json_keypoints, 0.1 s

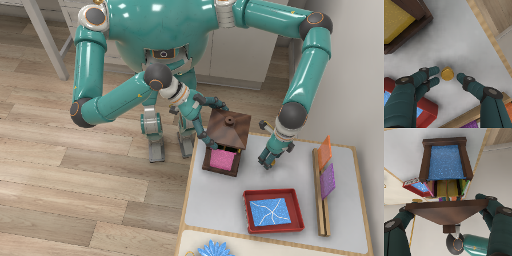R 535 103 959, 28 66 -70, -92 40 1, 110, tips 0 -65 145, 12 60 146, -12 63 147. L 595 284 817, 0 0 -100, -48 88 0, 32, tips 0 25 145, 12 -24 147, -12 -24 146. Base. Camera 1018 -67 1691, -55 11 -83, 17 98 1
{"right": {"points": [500.8, 24.4, 1042.5, 594.1, 77.1, 958.1, 475.2, 129.4, 959.2], "thumb": [0.0, -65.2, 145.3], "index": [11.5, 60.0, 146.4], "middle": [-11.5, 63.4, 146.9]}, "left": {"points": [594.8, 283.2, 937.1, 582.7, 306.6, 817.2, 607.4, 260.9, 817.0], "thumb": [0.0, 25.2, 145.1], "index": [11.5, -24.0, 146.6], "middle": [-11.5, -23.7, 146.5]}, "base": [0.0, 0.0, 0.000]}

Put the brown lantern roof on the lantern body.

{"right": {"points": [500.7, 24.3, 1039.4, 587.2, 80.2, 955.1, 482.1, 126.4, 956.2], "thumb": [0.0, -32.7, 147.4], "index": [11.5, 36.5, 149.3], "middle": [-11.5, 34.1, 148.8]}, "left": {"points": [594.6, 283.3, 924.1, 584.6, 303.2, 804.1, 605.5, 264.4, 804.0], "thumb": [0.0, 21.2, 145.1], "index": [11.5, -19.0, 146.6], "middle": [-11.5, -18.7, 146.5]}, "base": [0.1, 0.0, 0.000]}
